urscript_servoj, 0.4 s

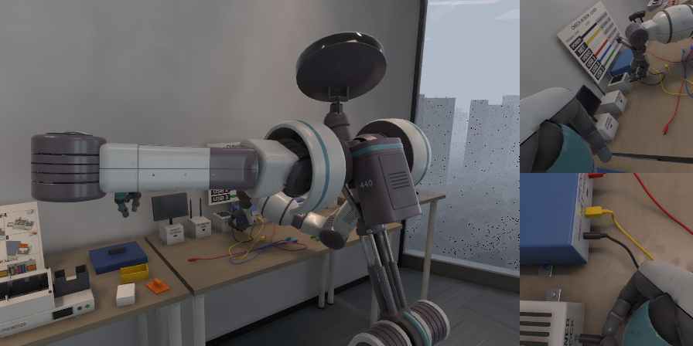R joints 58 12 -32 88 15 -96 149, 843 -60 834, 57 48 -67, -16 -73 -66, 0, tips 23 46 133, 28 65 136, 9 56 79. L joints 43 96 -25 107 128 -48 -53, 598 486 1086, 15 -10 -98, -60 78 -17, 9, tips 21 -37 153, 23 -79 155, 9 -54 93. Torso joints 481. Base. Camera -573 737 1425, 81 -55 -18, -56 -83 0
servoj([1.0152, 0.2028, -0.5600, 1.5287, 0.2532, -1.6689, 2.6083]) # right
rq_move(255) # right
set_thumb([0.023, 0.046, 0.133]) # right
set_index([0.028, 0.065, 0.136]) # right
set_middle([0.009, 0.056, 0.079]) # right
servoj([0.7462, 1.6729, -0.4293, 1.8712, 2.2267, -0.8322, -0.9316]) # left
rq_move(236) # left
set_thumb([0.021, -0.037, 0.153]) # left
set_index([0.023, -0.079, 0.155]) # left
set_middle([0.009, -0.054, 0.093]) # left
set_torso([0.481])
set_base([0.000, 0.000, 0.0000])

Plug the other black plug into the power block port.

servoj([1.0092, 0.2055, -0.5615, 1.5310, 0.2409, -1.6419, 2.6110]) # right
set_thumb([0.025, 0.056, 0.128]) # right
set_index([0.030, 0.054, 0.129]) # right
servoj([0.7449, 1.6687, -0.4254, 1.8696, 2.2210, -0.8360, -0.9275]) # left
rq_move(235) # left
set_thumb([0.022, -0.037, 0.153]) # left
set_base([0.000, 0.000, 0.0001])
